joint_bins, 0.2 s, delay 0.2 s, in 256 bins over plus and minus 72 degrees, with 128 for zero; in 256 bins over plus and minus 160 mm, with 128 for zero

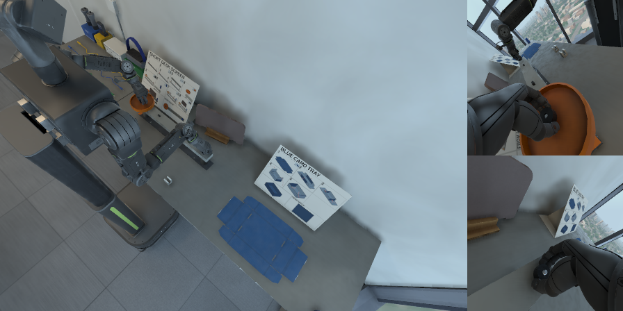R joints -7 -3 -5 98 -38 -78 73, 406 -253 137, 0 0 -100, 43 -90 0, 26, tips 15 20 105, 20 58 106, 5 59 106, -8 35 47, -18 35 42. L joints 27 48 -56 77 98 -59 -92, 412 247 141, 0 0 -100, 9 100 0, 25, tips 17 -21 104, 20 -59 105, 4 -59 106, -9 -36 47, -18 -35 43. Torso joints 938. Base. Camera -64 -666 1251, 44 21 -87, 62 -78 12

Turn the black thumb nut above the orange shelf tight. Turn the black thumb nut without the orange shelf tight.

127 150 120 130 156 145 105 110 126 128 128 128 128 128 128 128 128 128 127 132 128 127 131 110 126 144 140 76 137 198 110 126 128 128 128 127 128 129 128 128 128 130 131 128 128 130 127 128 128 128
